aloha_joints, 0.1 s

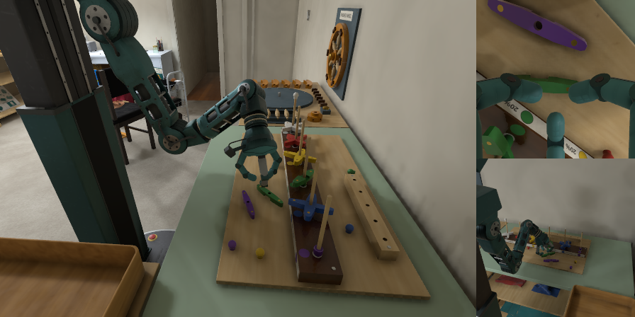R joints 1 16 113 -47 -104 -123, 472 -103 52, 11 -12 -99, -20 97 -14, 29, tips 0 -23 136, 20 11 136, -20 11 136. Torso joints 618. Base. Camera 476 -694 476, -10 85 -51, 99 11 -1
[0.017, 0.273, 1.972, -0.824, -1.812, -2.154, 0.20, 0.000, -0.023, 0.136, 0.020, 0.011, 0.136, -0.020, 0.011, 0.136, 0.618, 0.000, 0.000, 0.000]

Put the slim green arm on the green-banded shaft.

[0.017, 0.242, 1.930, -0.812, -1.761, -2.099, 0.20, 0.000, -0.023, 0.137, 0.020, 0.012, 0.136, -0.020, 0.012, 0.136, 0.618, 0.000, 0.000, 0.000]
